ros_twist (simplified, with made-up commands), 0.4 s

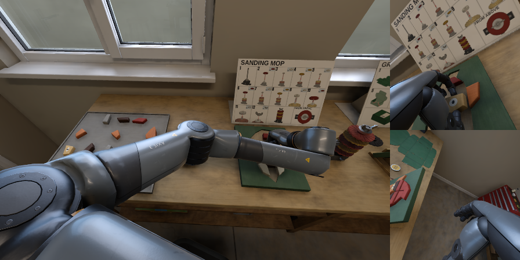R 489 -586 1182, -12 21 -97, -13 -97 -19, 96, tips 17 -13 122, 29 106 123, 6 107 125, -18 107 121. L 594 -143 810, 1 1 -100, -82 -57 -1, 16, tips 17 -24 108, 26 -67 110, 6 -45 64, -14 -42 57. Base. Head 22 48. Camera 123 29 1341, 62 25 -74, 37 -93 0

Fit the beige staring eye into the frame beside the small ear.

right_twist: {linear: {x: 0.000, y: 0.000, z: 0.000}, angular: {x: 0.00, y: 0.00, z: 0.00}}
right_gripper: {position: 0.096}
right_thumb: {thumb_x: 0.000, thumb_y: 0.000, thumb_z: 0.000}
right_index: {index_x: 0.000, index_y: 0.000, index_z: 0.000}
right_middle: {middle_x: 0.000, middle_y: 0.000, middle_z: 0.000}
right_ring: {ring_x: 0.000, ring_y: 0.000, ring_z: 0.000}
left_twist: {linear: {x: 0.002, y: -0.002, z: -0.021}, angular: {x: 0.00, y: 0.00, z: 0.00}}
left_gripper: {position: 0.001}
left_thumb: {thumb_x: 0.000, thumb_y: 0.000, thumb_z: 0.000}
left_index: {index_x: 0.000, index_y: 0.000, index_z: 0.000}
left_middle: {middle_x: 0.000, middle_y: 0.000, middle_z: 0.000}
left_ring: {ring_x: 0.000, ring_y: 0.000, ring_z: 0.000}
cmd_vel: {linear: {x: 0.000, y: 0.000}, angular: {z: 0.000}}
head: {pan: 0.00, tilt: 0.00}
